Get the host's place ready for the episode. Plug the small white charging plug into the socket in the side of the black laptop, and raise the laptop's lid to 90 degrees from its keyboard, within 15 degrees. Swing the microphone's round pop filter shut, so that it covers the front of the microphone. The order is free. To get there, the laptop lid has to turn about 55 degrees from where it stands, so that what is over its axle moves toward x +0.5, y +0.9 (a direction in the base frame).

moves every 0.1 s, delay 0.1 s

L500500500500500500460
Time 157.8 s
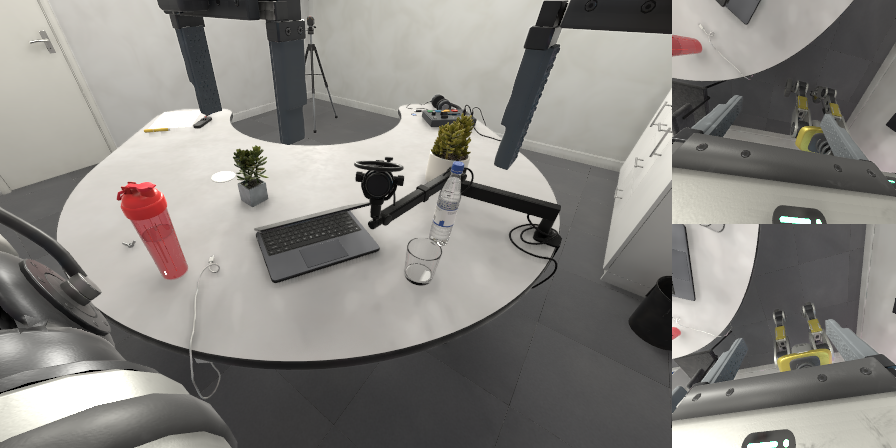C538 R543524288500600500577500437110e585483231 L480524318500600500578500437110e413482292

L501500501498500498460
L504501501496501496460
L508503503491501491465
L512505505484502486500
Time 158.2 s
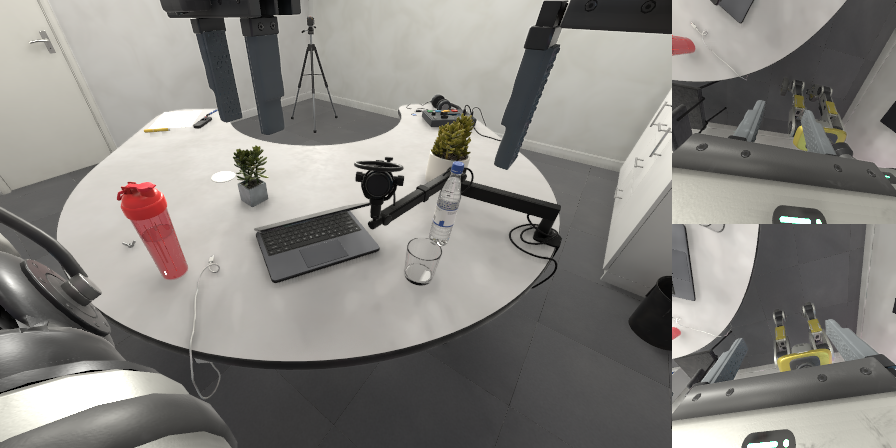C538 R543524288500600500577500437110e585483232 L482525319510599490576486437035e412485295

L514508507478502480500
L516509508474500476500
L516510508471499474500
L515511507470497474500e490551522
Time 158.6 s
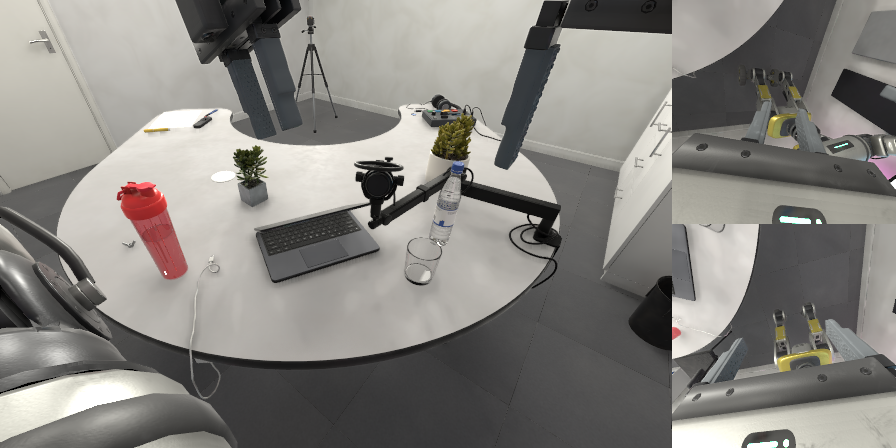C538 R543524288500600500577500437110e585483231 L488528322539582458565444449035e408502307

L512512507471495476500
L510510507472493477500
L508509506475493480500
L505507505478493483500e504584505
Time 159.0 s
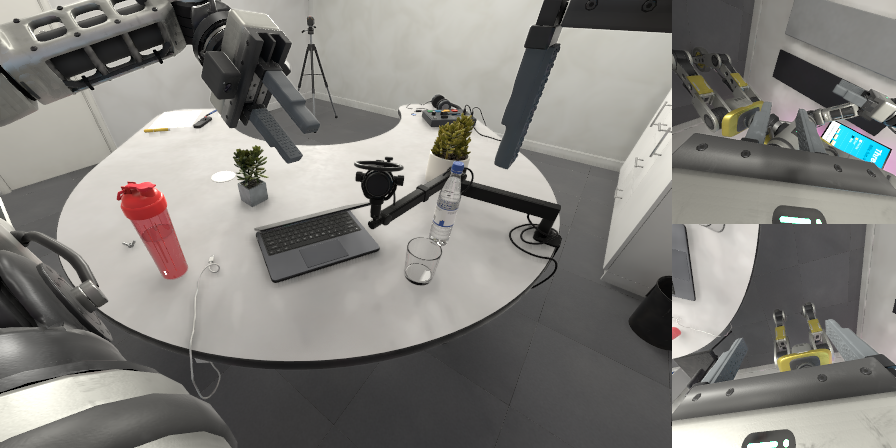C538 R543524288500600500577500437110e585483231 L492533325566541437542410485035e405531313

L504506506478492485500e507576496
L502507508475490484500e506568485
L501507509472488483500e504562475
L499507511469486483500e503556467
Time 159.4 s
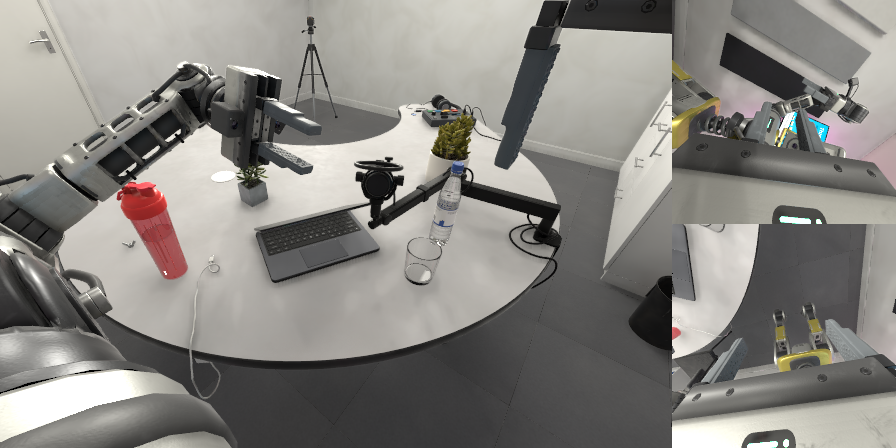C538 R543524288500600500577500437110e585483231 L494536328580500440518405524035e407561308

L497506513467484485500
L494506515467484486500
L491506517467484487500
L490506518466485488500e500526455
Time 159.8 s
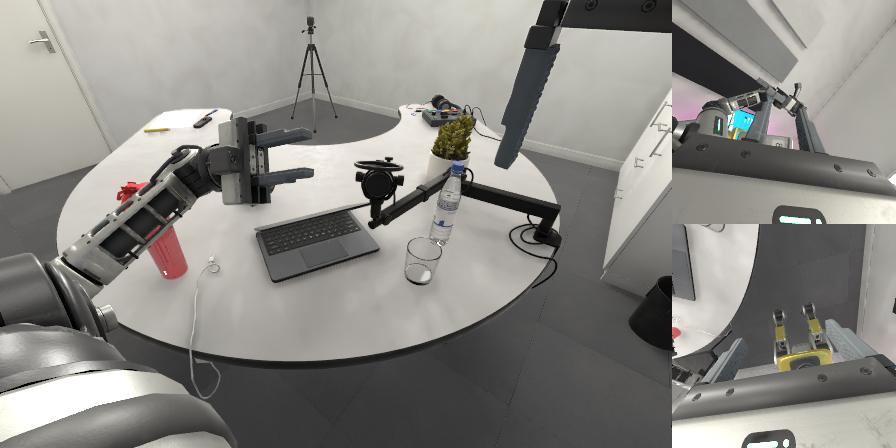C538 R543524288500600500577500437110e585483231 L490539335586455477484432572035e409580289

L488507519465486489500e499519455
L486509520464486490500e500514455
L485511520464487490500e500510456
L485513519464489490500
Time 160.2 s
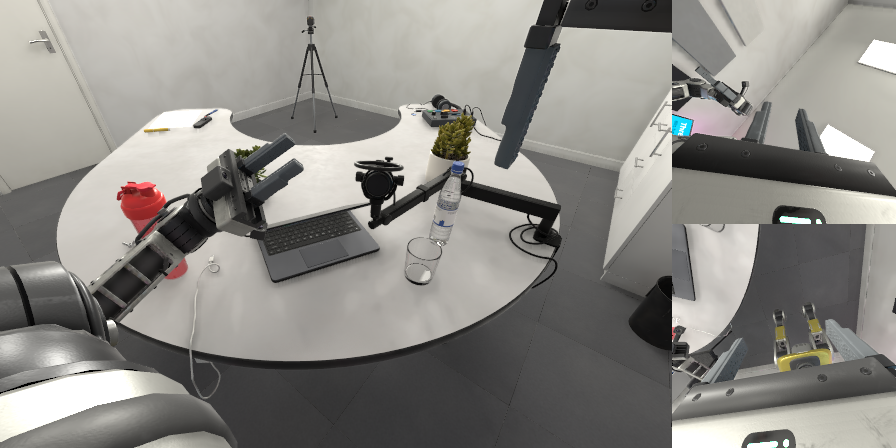C538 R543524288500600500577500437110e585483231 L485542343579442517462475589035e409586270

L485515519463490490500
L485517519463491490500
L486520517463492490500
L487522515464493489500
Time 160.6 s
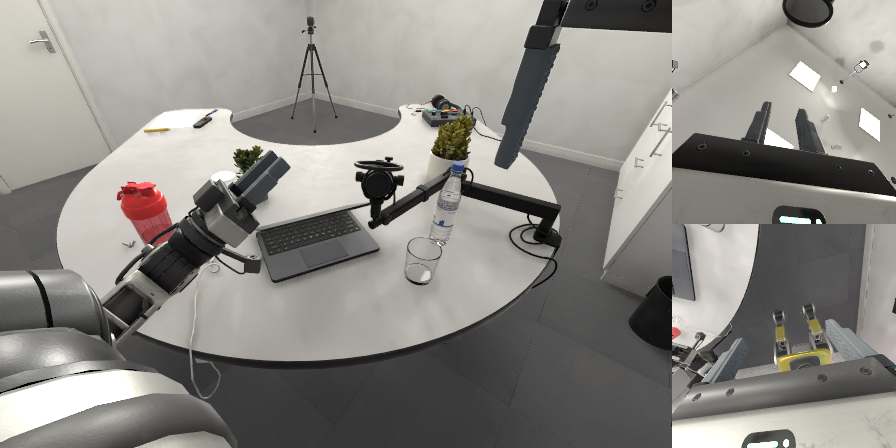C538 R543524288500600500577500437110e585483231 L478551351564454562451537579035e409587256

L487524514465494488500
L488527514465494487500
L488529514466493487500
L489531513467493486500
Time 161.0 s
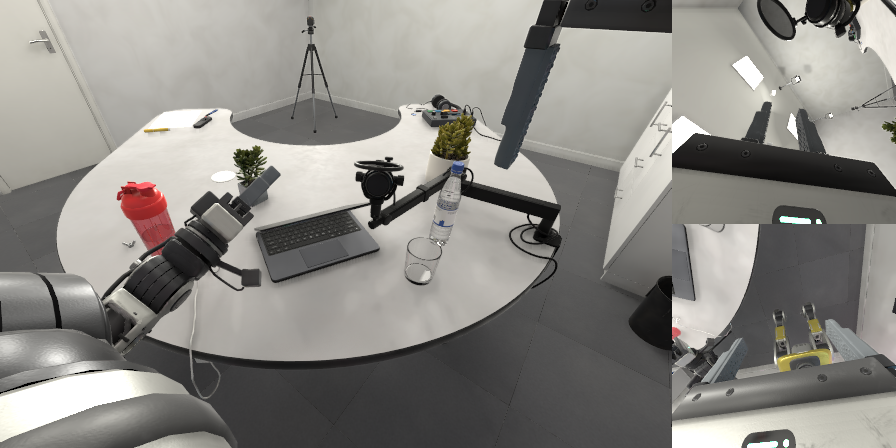C538 R543524288500600500577500437110e585483231 L473561356552477583456575549035e410586249

L488533514468492485500
L487535515469490484500e520516500
L486537516470488483500e528522504
L486538517471487483500e531523509
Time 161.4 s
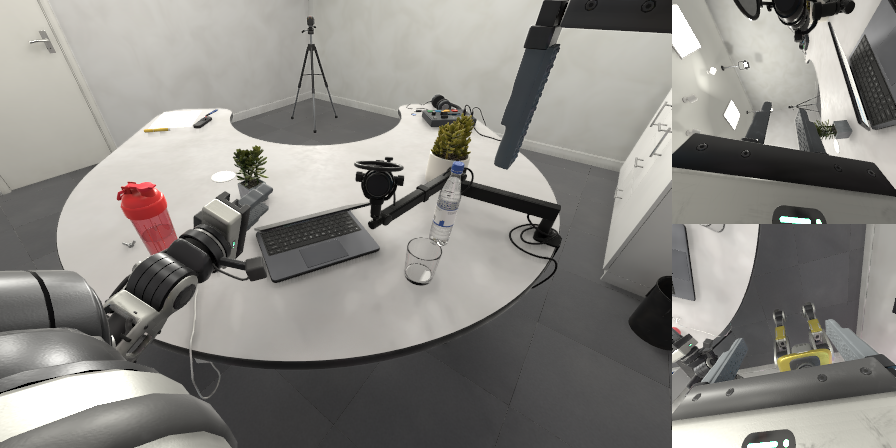C538 R543524288500600500577500437110e585483231 L468576363537507593474597503035e418593249

L486541519471486482500e534523515
L487543521472484481500
L490541519474484482500
L493535516478485484500
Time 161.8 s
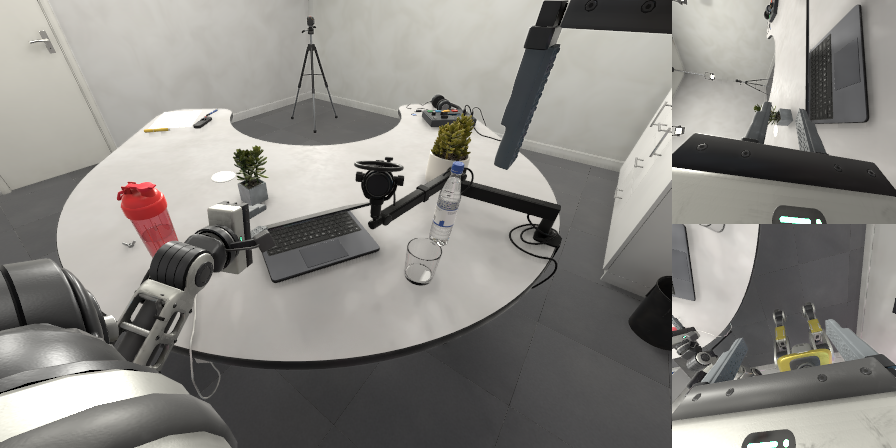C538 R543524288500600500577500437110e585483231 L462594371522537590506592461035e433602257

L496526512483489488500
L498517508489493493500
L499509504494496496500
hold
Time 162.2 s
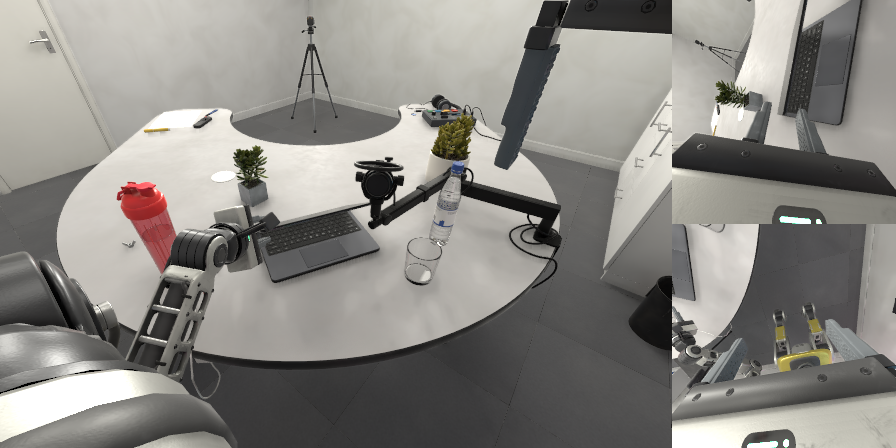C538 R543524288500600500577500437110e585483231 L461602375518550585523581447035e440604264

hold
L500500501500500501497
L500503504501500501500
L501507509501499501497
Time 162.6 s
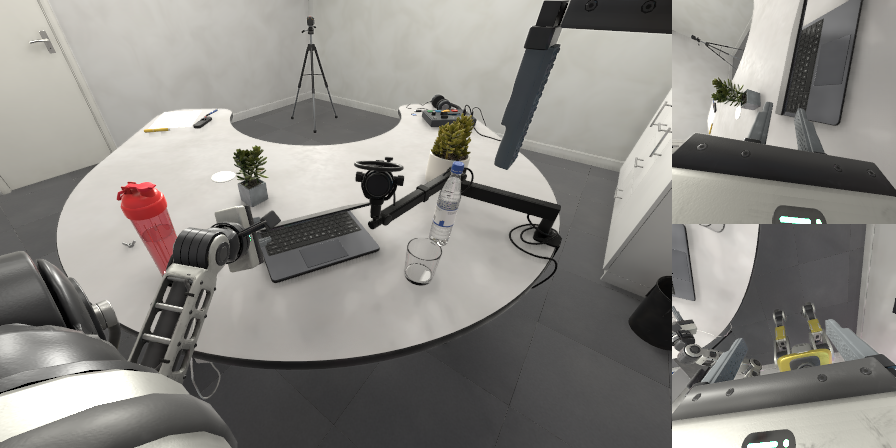C538 R543524288500600500577500437110e585483231 L461603376517550585523582447029e440605264

L502511514501499501500
L503513517501499501494
L503513518
L503511517500499500497
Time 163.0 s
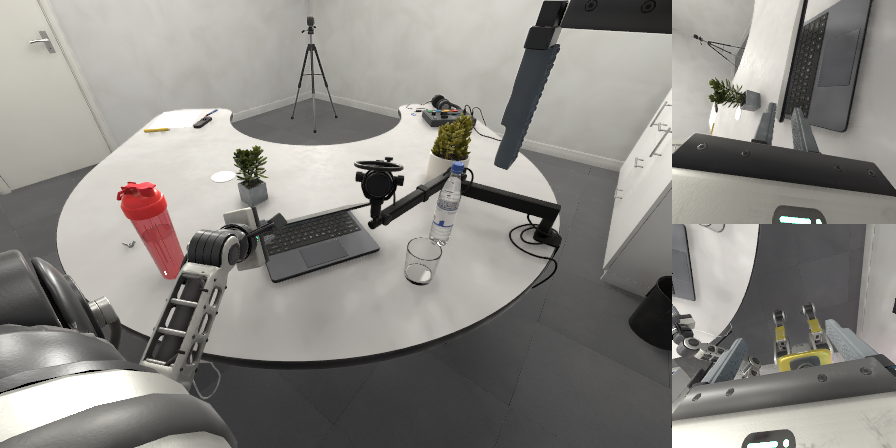C538 R543524288500600500577500437110e585483231 L462608382515549586523582448023e442605268

L502508514e508501510
L502505510
L501503505
hold
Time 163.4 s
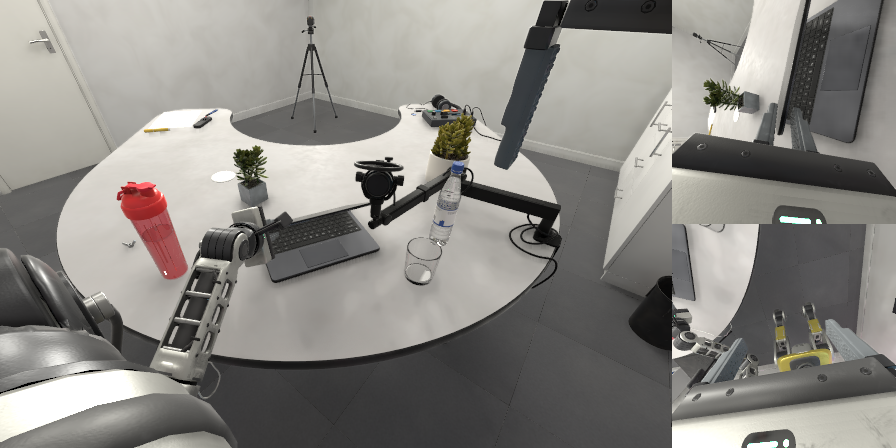C538 R543524288500600500577500437110e585483231 L463610387515550586524582448020e445605272

hold
L500500500500500500480
hold
hold
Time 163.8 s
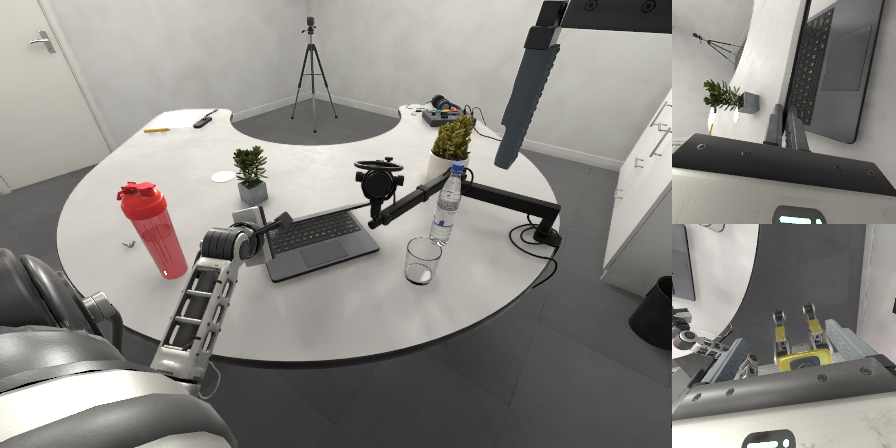C538 R543524288500600500577500437110e585483231 L463610387515550585523582448006e444605272

hold
hold
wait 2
Le492498499
Le483496501
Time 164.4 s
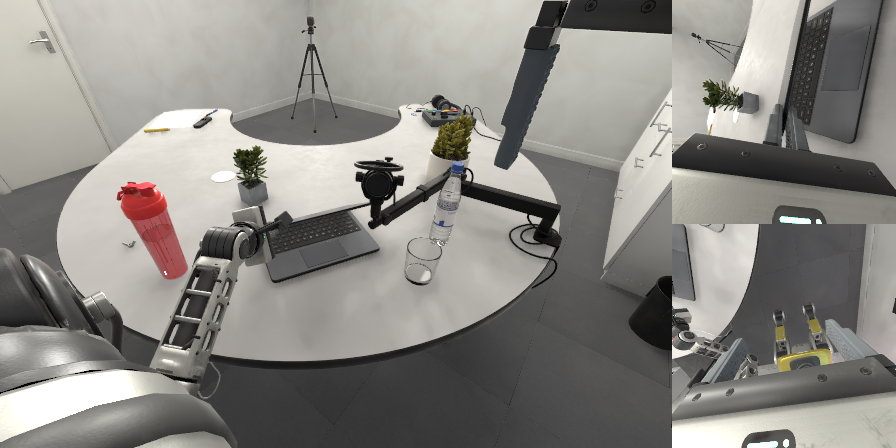C538 R543524288500600500577500437110e585483231 L463610387515550585523582448006e443605272

Le481495501
L500501496501499500500
L501501491501497500500
L501501485501495500500
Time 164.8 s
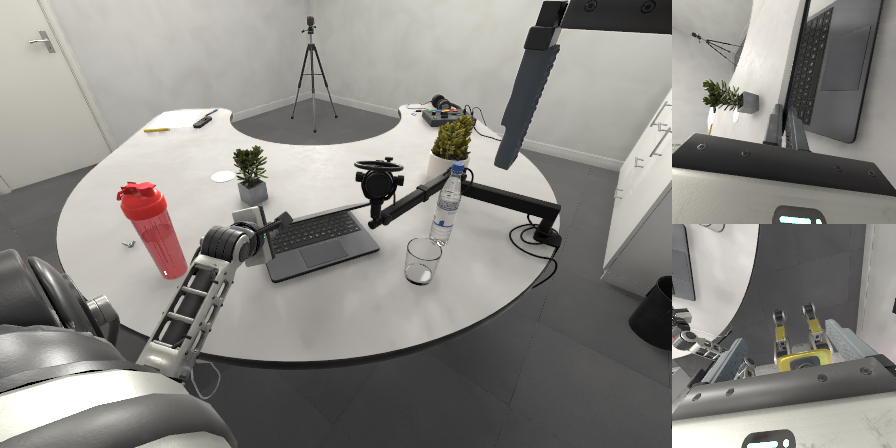C538 R543524288500600500577500437110e585483231 L463610385513549586524583449006e439604271

L501501481500494499500
L500501481500494499500
L501501481500495499500
L502501481500495499500
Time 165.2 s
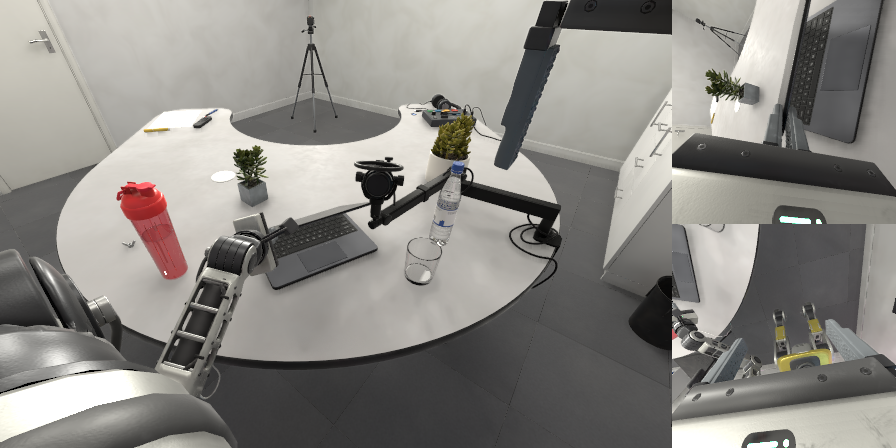C538 R543524288500600500577500437110e585483231 L463610379505549587528583451006e446606265

L503501481500496499500
L503501483500497499500
L503501484500497499518
hold
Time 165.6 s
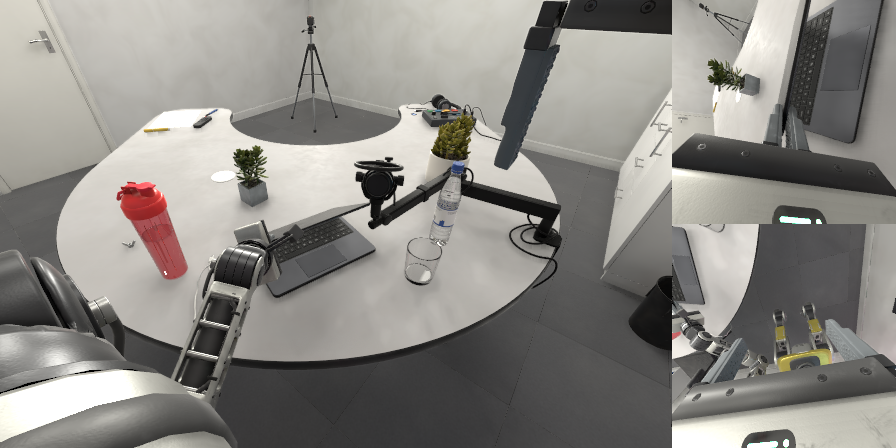C538 R543524288500600500577500437110e585483231 L465611373498550587532582453024e452607259

L502500494
hold
L500500500500501500505
hold
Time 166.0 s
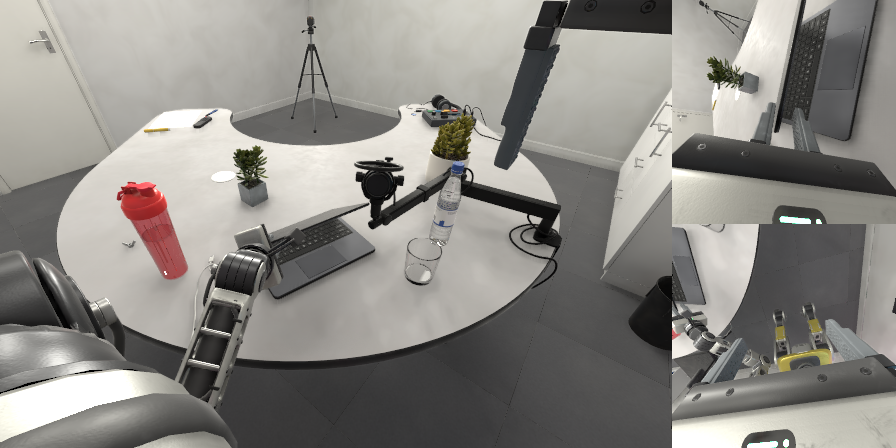C538 R543524288500600500577500437110e585483231 L465610372500549587532582453029e452607257

hold
hold
L497499496500500499500
L493498490500500499504
L487496482500499499500
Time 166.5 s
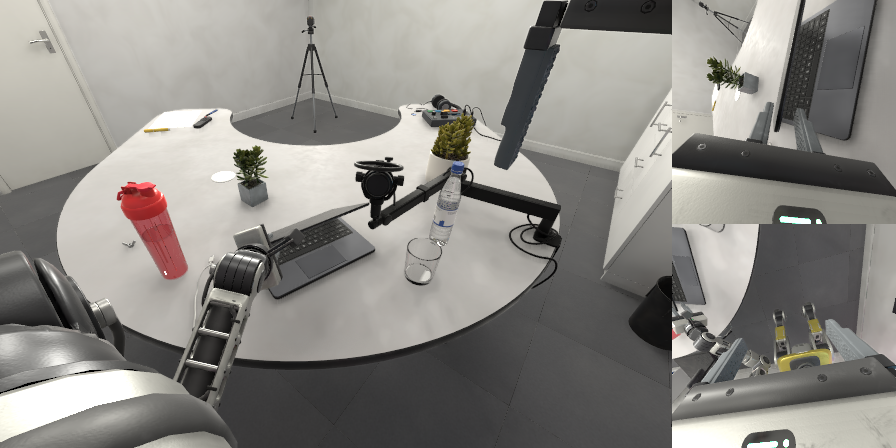C538 R543524288500600500577500437110e585483231 L463610370500549587533582453033e450606255

L481495479499498498505
L474498486496493493500
L471501497493488487504
L473505509491484482500
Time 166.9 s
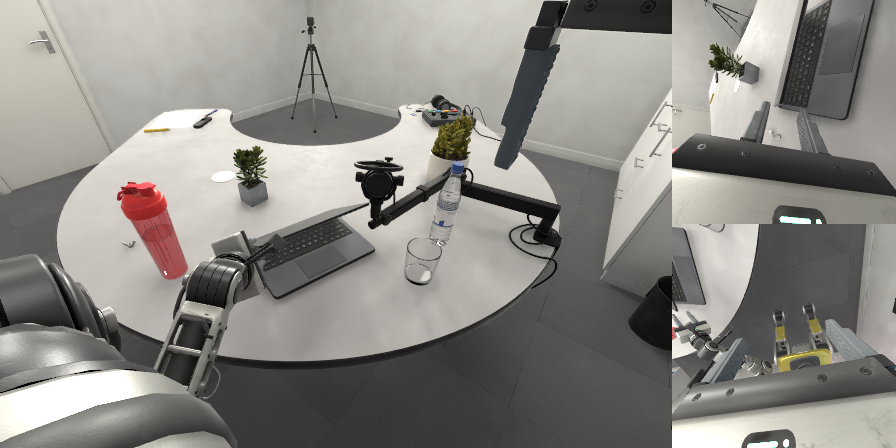C538 R543524288500600500577500437110e585483232 L455609364498553585542577453042e447605251

L476507517489481481505
L478508521488480480500
L478508521489481480504
L479508520489481480500
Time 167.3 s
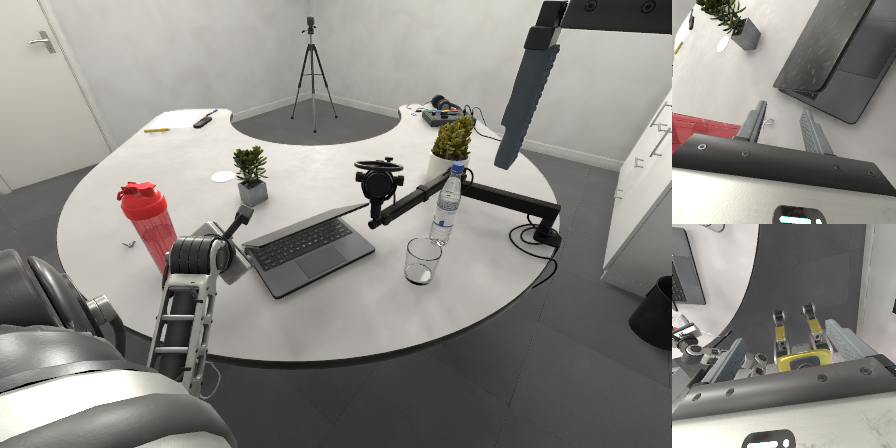C538 R543524288500600500577500437110e585483231 L444612371493567574574553459051e453607268

L479508520489481481504
L480507520489481481500
L480507520489481481503
L483506518490483483500
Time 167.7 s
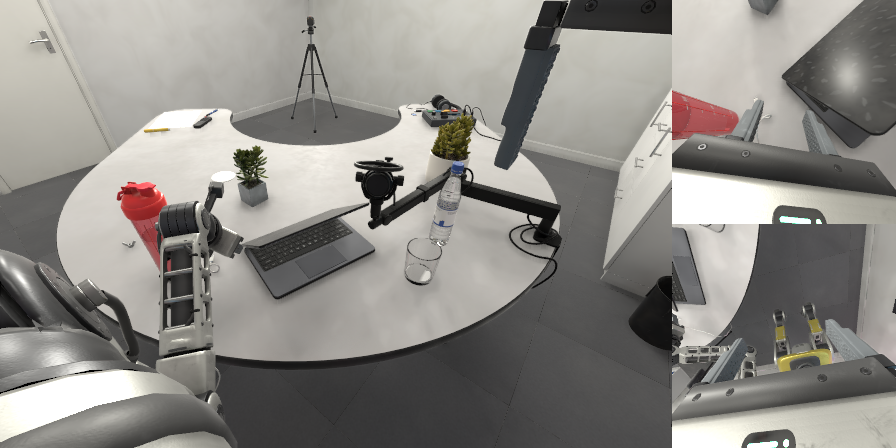C538 R543524288500600500577500437110e585483231 L435615380496580560595522477058e456603287

L486505515492486485500
L490504510494490490500
L494502506496494494500
L497500503e503496507
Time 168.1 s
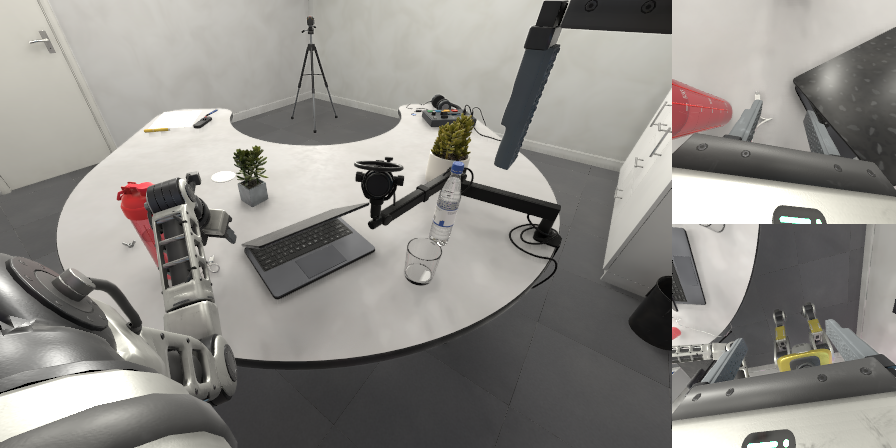C538 R543524288500600500577500437110e585483231 L430618386502586550600500495058e455598298

L499500501
L500501500500500500500
hold
L500500500
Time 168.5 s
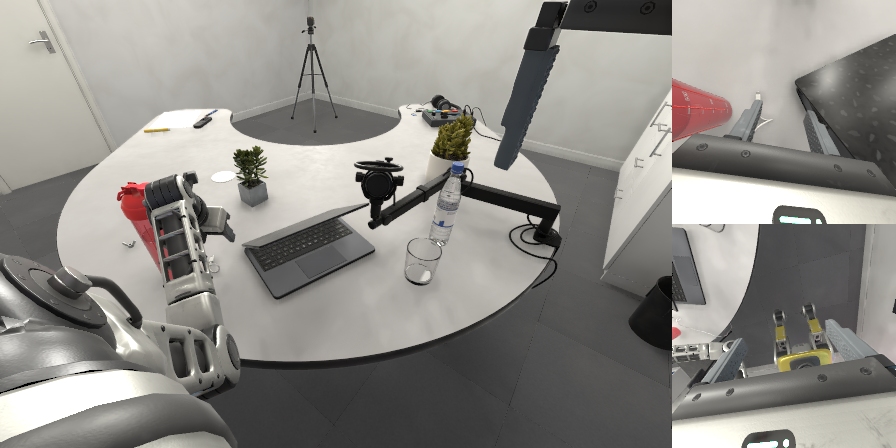C538 R543524288500600500577500437110e585483231 L429618386503587550600500495058e456598298

L499502500499499500500
L498504501496498500500
L496508503493496500500
L495511504491495500500
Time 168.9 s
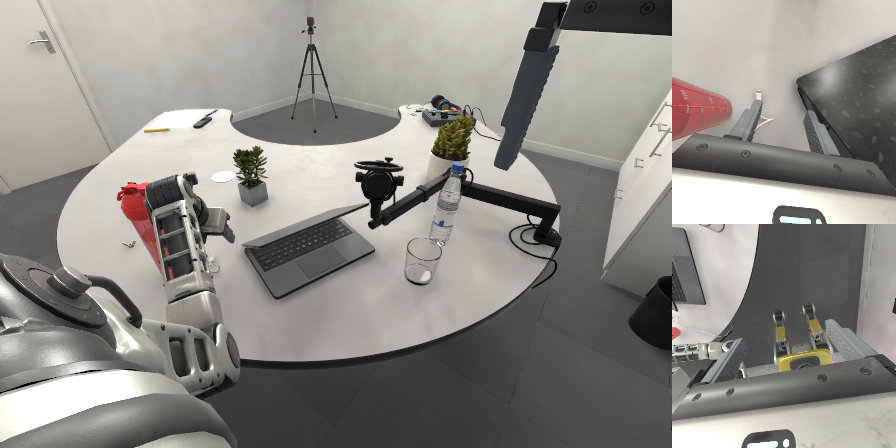C538 R543524288500600500577500437110e585483231 L429619386502588547600499498058e455597301

L494515504488493499500
L493516505486492499500
L493517505485492499500
L492518504486492499500
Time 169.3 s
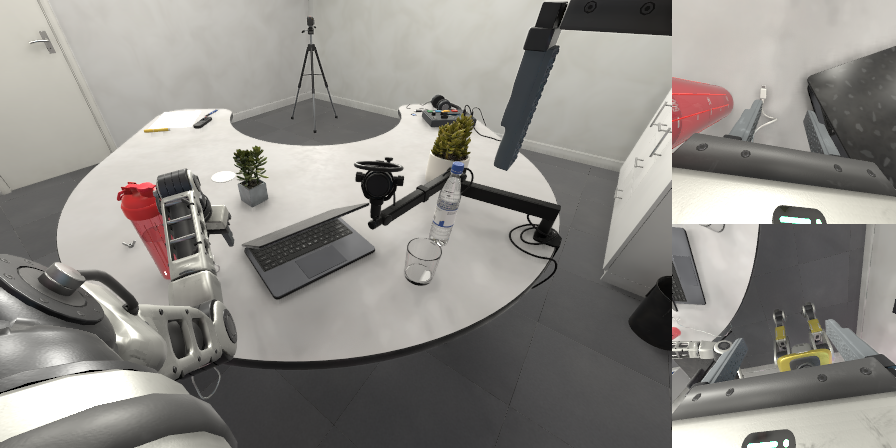C538 R543524288500600500577500437110e585483231 L426626388499596529600499508058e453590309

L492520502489494500500
L492523501492496500500
L493523501495497500500
L494520500
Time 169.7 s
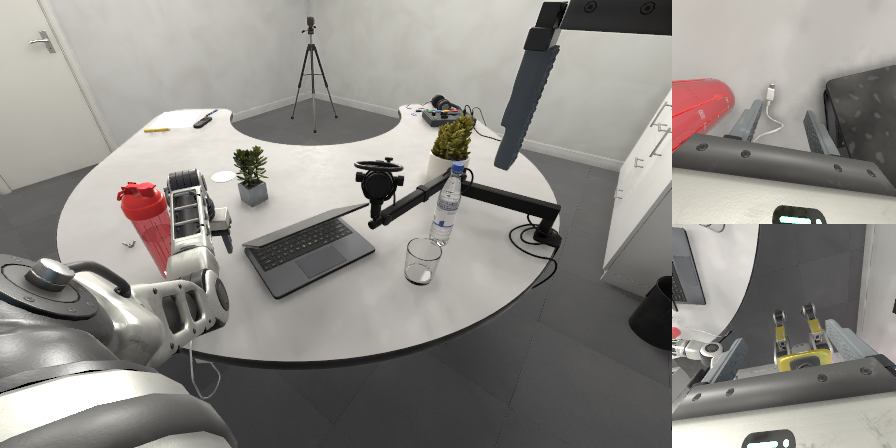C538 R543524288500600500577500437110e585483231 L422635389498599514599500517058e449585315

L496515500
L499510499
L500505500
hold
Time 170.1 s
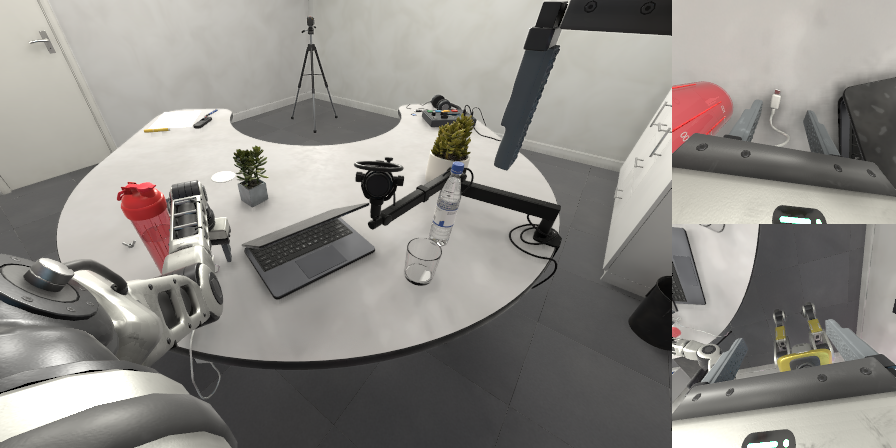C538 R543524288500600500577500437110e585483231 L421641389498599513598500518058e448585314

hold
L500499500500500500485
hold
hold
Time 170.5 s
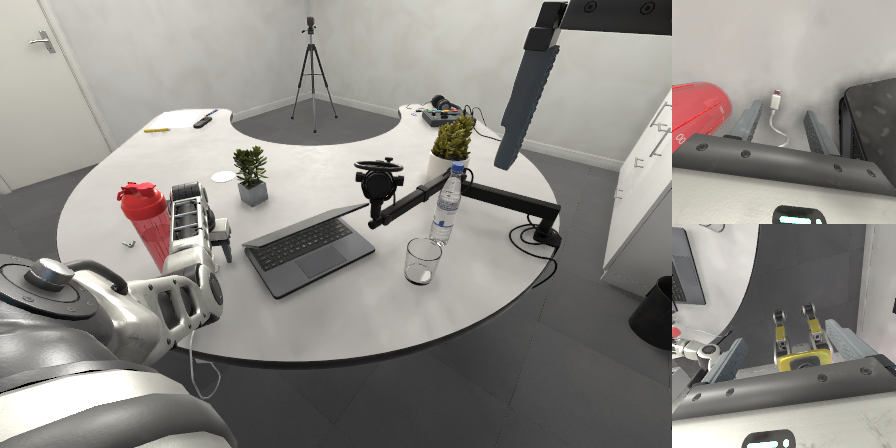C538 R543524288500600500577500437110e585483231 L421641389498599513598500518043e448585315

hold
L500500500500500500487
hold
L500501500500500500487
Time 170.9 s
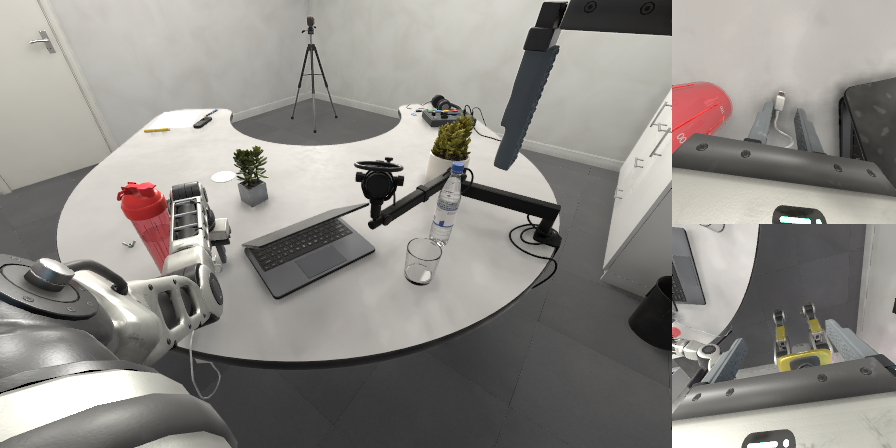C538 R543524288500600500577500437110e585483231 L421641389498599513598500518030e448585315

hold
L500500500
hold
hold
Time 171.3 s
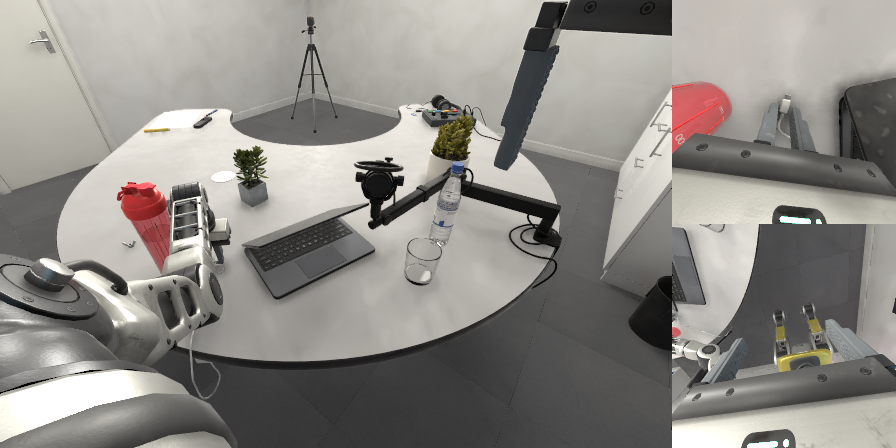C538 R543524288500600500577500437110e585483231 L421641389498599513598500518017e448585315

hold
L500500502501500500497
L500500503501500500496
hold
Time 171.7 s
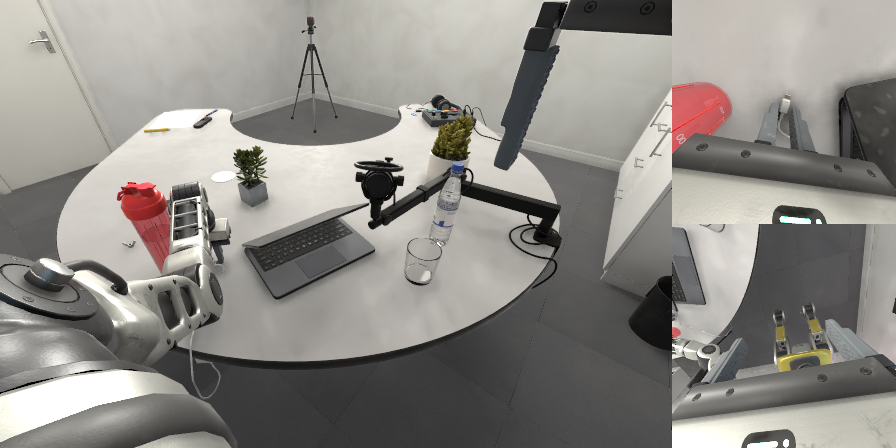C538 R543524288500600500577500437110e585483231 L421641390498599514598500518013e448585315

L500500501500500500497
hold
hold
hold
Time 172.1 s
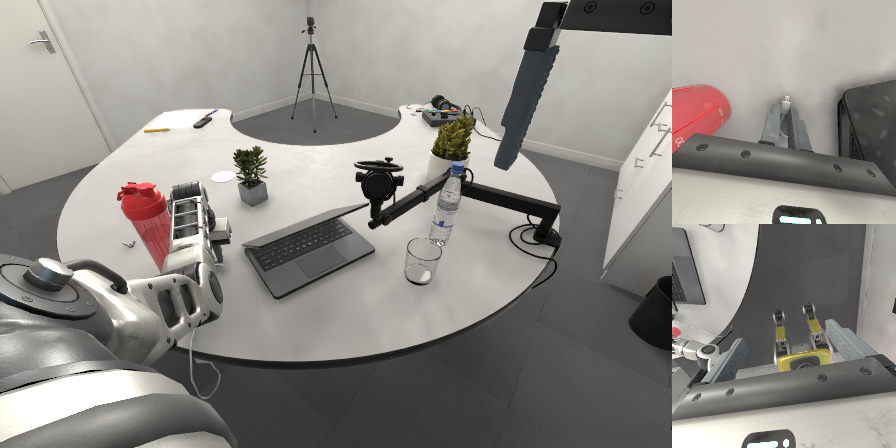C538 R543524288500600500577500437110e585483232 L421641390498599514598500518011e448584315

L500501500
L500503500
L500505500
L500507500
L500508500
L499508500
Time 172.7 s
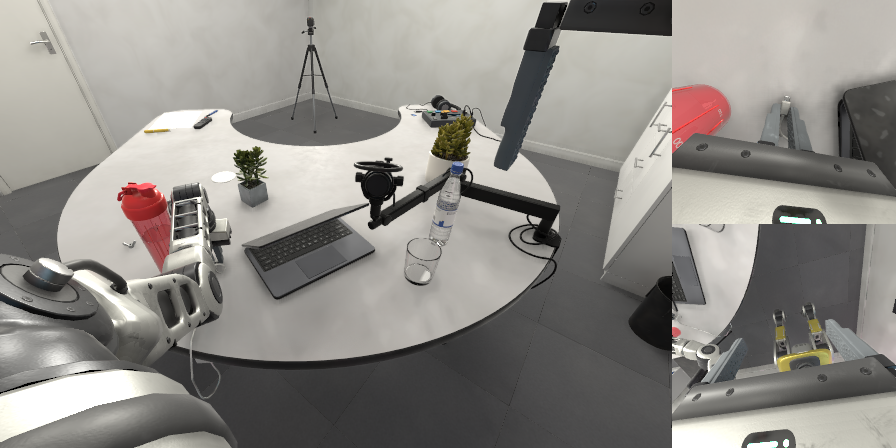C538 R543524288500600500577500437110e585483232 L421641391498599515598500518012e448584315

hold
L500506500
hold
L500505500500500500494
L500503500500500500494
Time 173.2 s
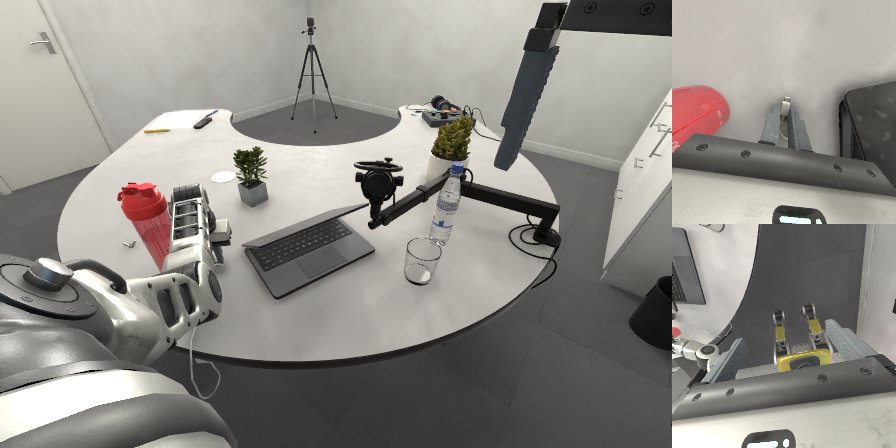C538 R543524288500600500577500437110e585483232 L421642391497599514598500518011e448584315

L501500500500500500495
L503494500
L504488501501501500500
L505488501501506500500
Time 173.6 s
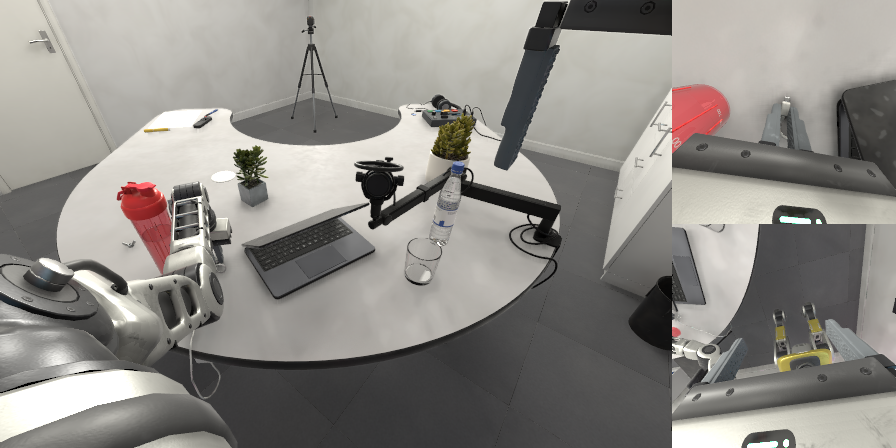C538 R543524288500600500577500437110e585483231 L422639391498599515599500516010e449585315

L505492500500512500500
L505497500499516500500
L504500501500517500500
L504502500500518500500
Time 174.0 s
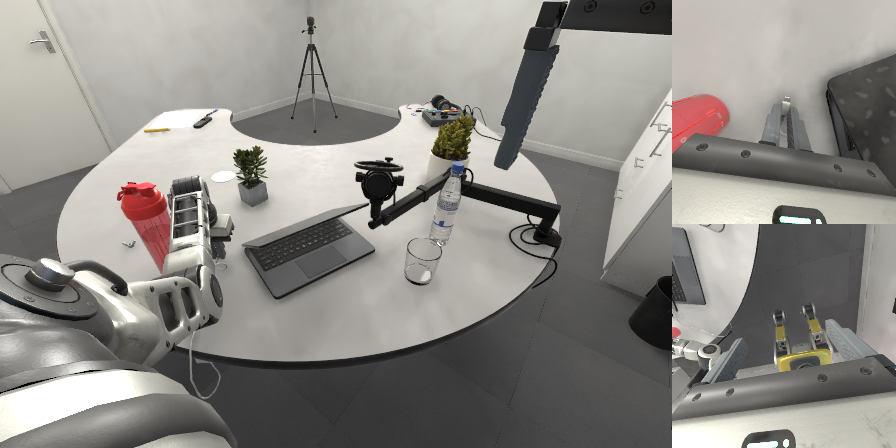C538 R543524288500600500577500437110e585483231 L424637391501599515600500496010e448585314

L504502500500518500500
L505501500500518500500
L505501500500518500500
L504502500500519500500
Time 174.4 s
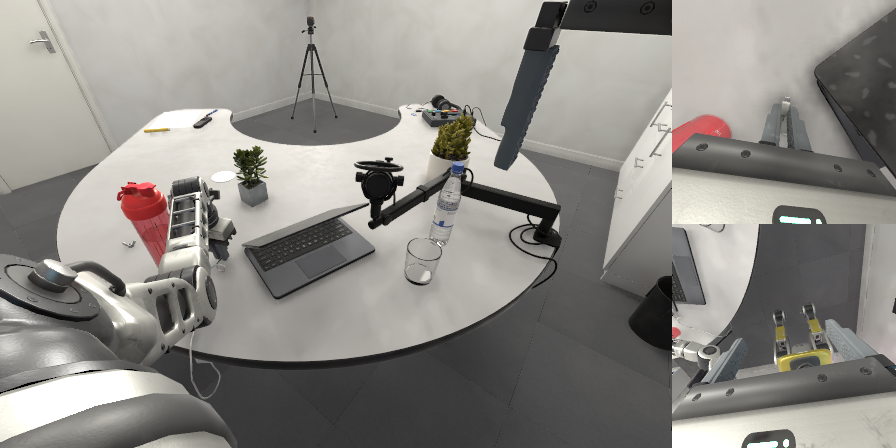C538 R543524288500600500577500437110e585483231 L426638391505599514594500465010e446585314

L504502500500519500500
L504502500500518500500
L504502500500518500500
L504502500500518500500
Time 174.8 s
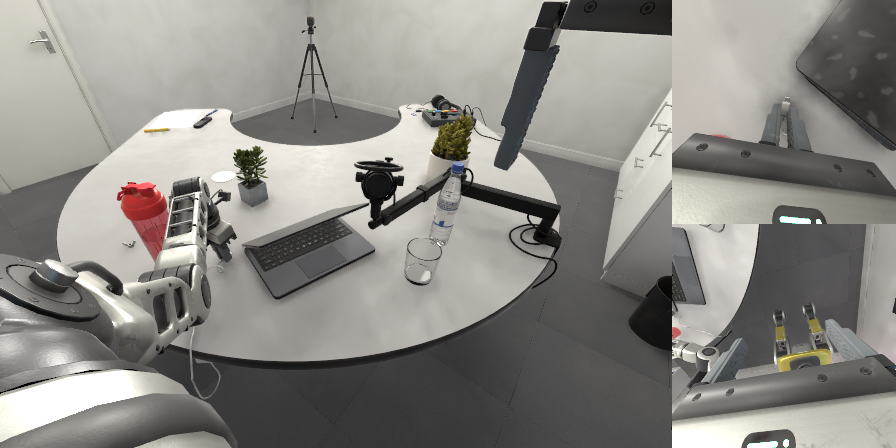C538 R543524288500600500577500437110e585483231 L428639391508599512583500444010e444584315

L504502500500518501500
L504501500500518501500
L504501501500517500500
L506502501500514500500
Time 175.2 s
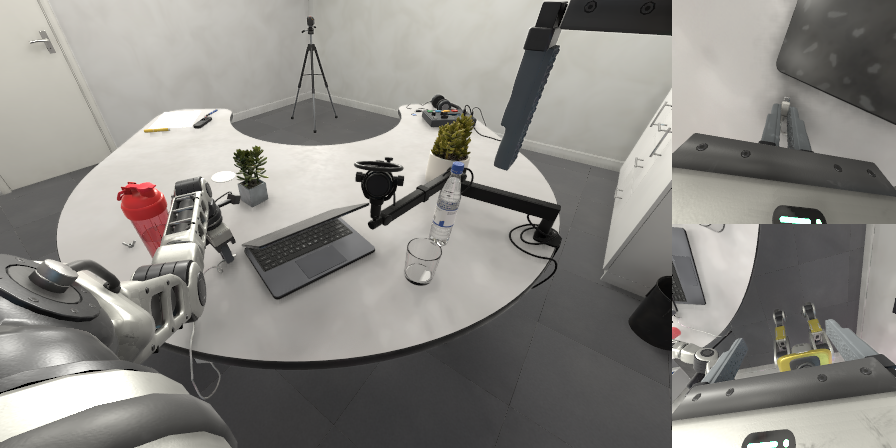C538 R543524288500600500577500437110e585483231 L430640391511599509563500422010e442582316

L507502503500511500500
L509502505500506500500
L508501506500502500500
L505501503
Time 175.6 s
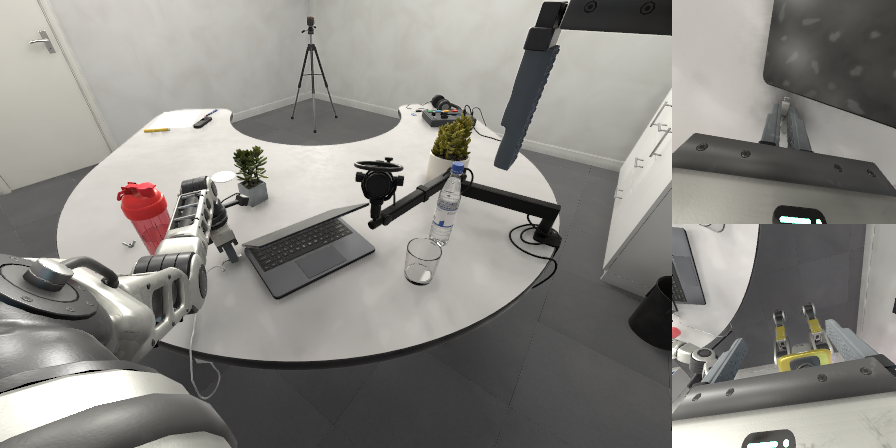C538 R543524288500600500577500437110e585483231 L433641392511599508556500417010e443580318

hold
hold
L502501501
L503501503
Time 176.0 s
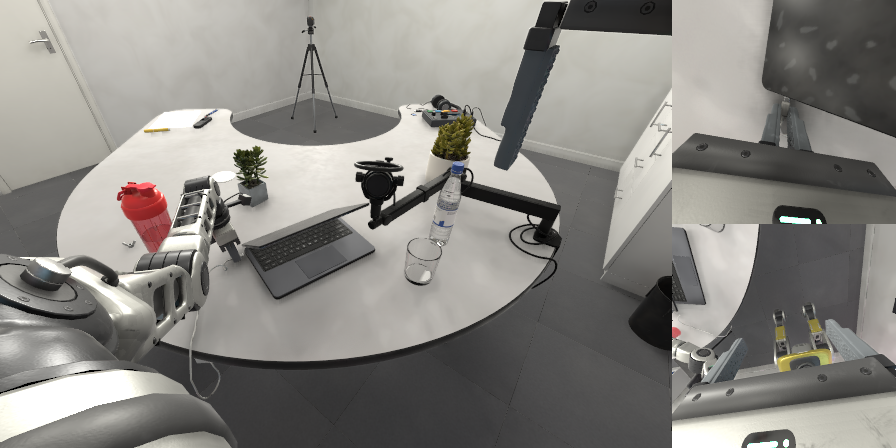C538 R543524288500600500577500437110e585483231 L434641393512599508556500417010e444580318

L503500503
L503500503
L504501503
L504502503
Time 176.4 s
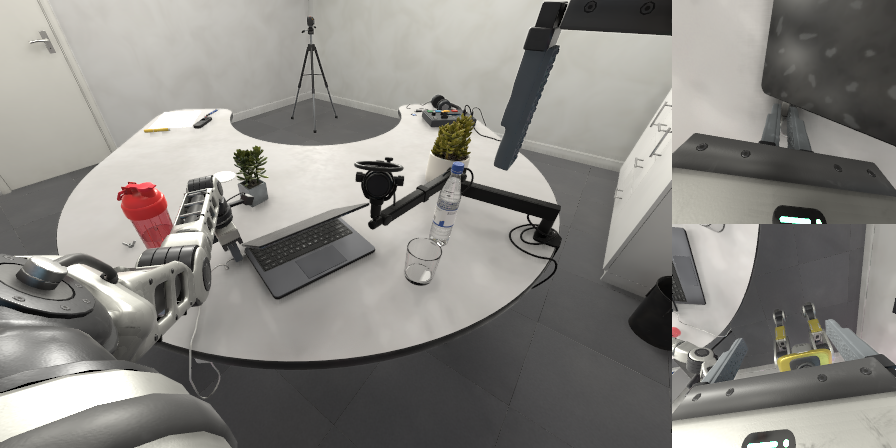C538 R543524288500600500577500437110e585483232 L434641394511599508556500417010e444578320

L505503502
L505505502
L506506502500499499500
L507507503
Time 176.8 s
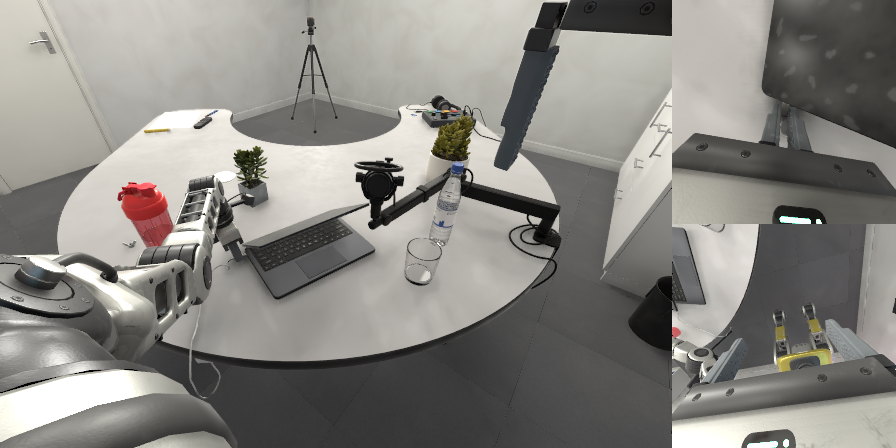C538 R543524288500600500577500437110e585483232 L434641394511599508557500418010e444578320

L509508504
L510508505
L511508505
L512508506
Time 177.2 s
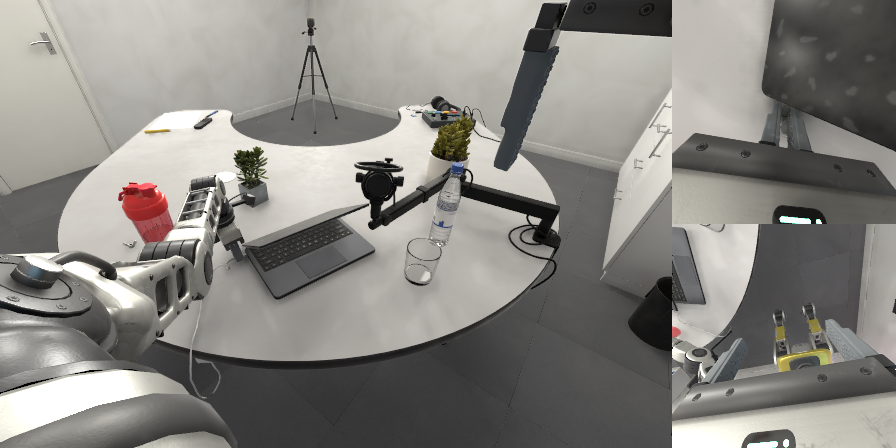C538 R543524288500600500577500437110e586483232 L435641395510599507557500418010e445577322

L512508506
hold
hold
L512508506
L513508505
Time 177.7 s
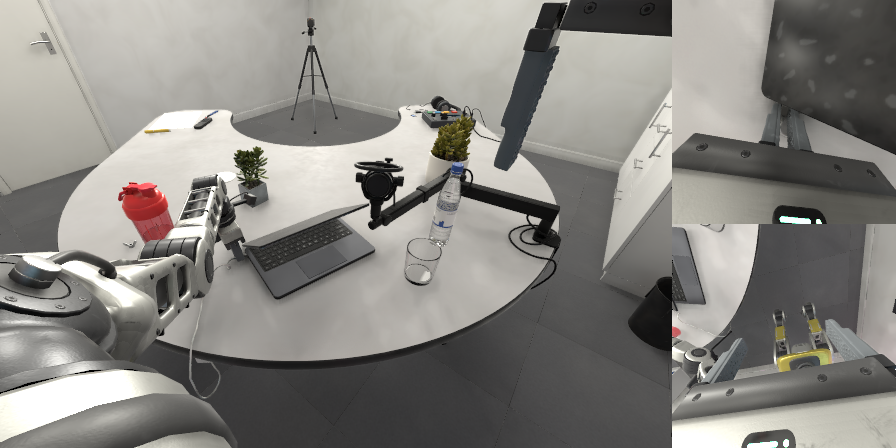C538 R543524288500600500577500437110e586483232 L435641395509599507557500418010e445576322

L514509505502500497500
L514509504
L514509504
hold
